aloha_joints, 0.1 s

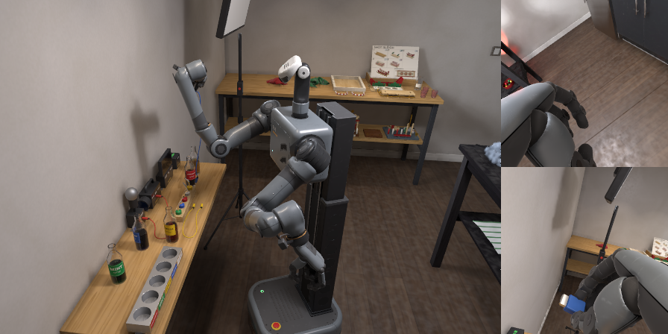R joints 65 0 22 103 -96 -115 50, 422 -398 559, 23 -45 -86, -54 -80 27, 11, tips 17 32 123, 25 63 125, 6 57 124, -13 42 56. L joints 47 0 74 114 -70 -104 61, 258 581 250, 26 3 -96, 85 -49 21, 10, tips 17 -28 108, 26 -65 109, 6 -44 75, -13 -41 67. Torso joints 717. Base. Camera 631 1294 1084, -24 -84 -49, -96 28 1
[0.819, 0.006, 1.293, 1.992, -1.223, -1.821, 1.064, 0.10, 0.017, -0.028, 0.108, 0.026, -0.065, 0.109, 0.006, -0.044, 0.075, -0.013, -0.041, 0.067, 1.127, 0.006, 0.377, 1.800, -1.684, -2.011, 0.864, 0.11, 0.017, 0.032, 0.123, 0.025, 0.063, 0.125, 0.006, 0.057, 0.124, -0.013, 0.042, 0.056, 0.717, 0.000, 0.000, 0.000]

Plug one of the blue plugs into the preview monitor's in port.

[0.819, 0.006, 1.293, 1.992, -1.223, -1.821, 1.064, 0.10, 0.017, -0.028, 0.108, 0.026, -0.065, 0.109, 0.006, -0.044, 0.074, -0.013, -0.041, 0.067, 1.128, 0.006, 0.377, 1.799, -1.684, -2.011, 0.864, 0.00, 0.019, 0.052, 0.116, 0.024, 0.052, 0.122, 0.006, 0.049, 0.120, -0.013, 0.042, 0.056, 0.717, 0.000, 0.000, 0.000]
